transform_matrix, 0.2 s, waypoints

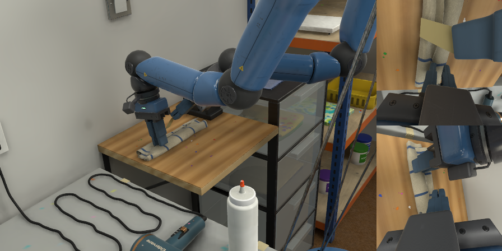R 505 123 87, 63 37 -68, 74 -4 67, 1. L 513 197 34, -21 1 -98, -98 5 21, 14. Base. Camera -195 931 579, 57 -69 -44, -79 -60 -7
right matrix: -0.217 0.744 0.632 0.505 0.929 -0.042 0.368 0.123 0.300 0.667 -0.681 0.087; gripper: 0.001
left matrix: -0.054 -0.977 -0.207 0.513 -0.999 0.053 0.013 0.197 -0.002 0.208 -0.978 0.034; gripper: 0.014
base: 0.000 0.000 0.000

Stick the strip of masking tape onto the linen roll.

right matrix: -0.218 0.743 0.633 0.505 0.929 -0.042 0.369 0.123 0.300 0.668 -0.681 0.067; gripper: 0.000
left matrix: -0.054 -0.977 -0.208 0.514 -0.999 0.053 0.012 0.198 -0.001 0.208 -0.978 0.033
